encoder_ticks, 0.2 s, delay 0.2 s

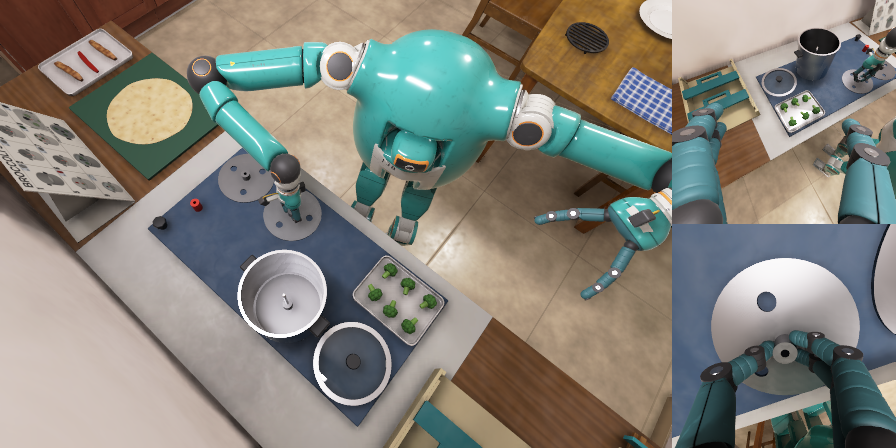R joints 59 83 -61 135 -103 78 22, 321 -275 35, 1 0 -100, -70 -72 -1, 15, tips 0 -17 145, 12 14 146, -12 17 146. L joints 28 91 34 112 121 -85 80, 386 311 421, 48 -56 -67, -78 -62 -3, 126, tips 0 75 145, 12 -74 147, -12 -74 147. Torso joints 466. Base. Camera 731 -32 1028, -39 -10 -92, -33 94 4
2724,2995,1355,3588,871,2936,2299,15,0,-17,145,12,14,146,-12,17,146,2362,3084,2430,3326,3424,1082,2961,126,0,75,145,12,-74,147,-12,-74,147,466,0,0,2048

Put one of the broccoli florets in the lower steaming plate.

2783,3028,1405,3601,975,2981,2253,0,0,-2,138,12,2,141,-12,3,141,2316,3078,2371,3434,3343,1154,3028,100,0,59,146,12,-55,147,-12,-55,147,466,0,0,2048
